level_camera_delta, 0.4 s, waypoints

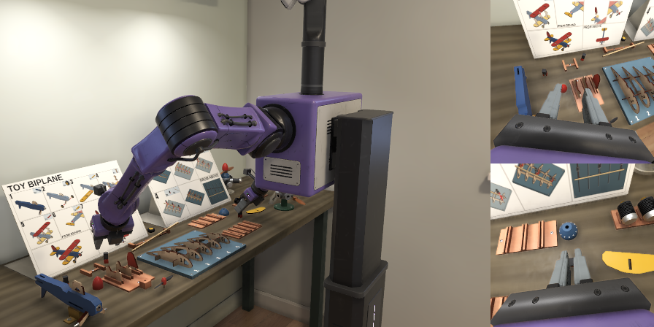R -18 588 1741, -56 75 36, 54 0 84, 13. L -365 471 1115, -36 71 61, 86 0 51, 40. Base. Camera 628, 0 22 97, 100 -1 0

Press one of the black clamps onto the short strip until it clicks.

R496432492500478499487 L500500500
